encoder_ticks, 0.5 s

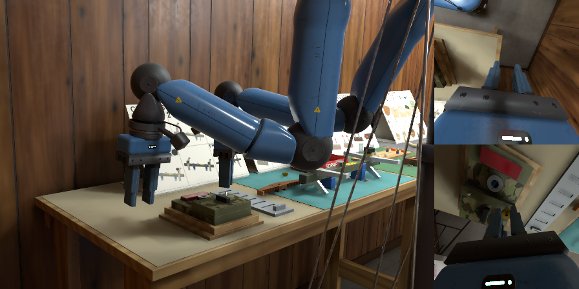R joints -49 18 86 0 -104 -165, 388 134 922, 0 0 -100, 55 -83 0, 19. L joints 50 -6 123 0 -111 -50, 288 462 964, 7 8 -99, 0 100 8, 30. Torso joints 774. Base. Camera -431 922 1226, 72 -67 -18, -67 -74 2
1495,2253,3026,2047,869,171,19,2618,1982,3450,2053,780,1478,30,774,0,0,2048

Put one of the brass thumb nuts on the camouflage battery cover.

1496,2248,2997,2047,902,170,0,2618,1982,3450,2053,780,1478,30,774,0,0,2048
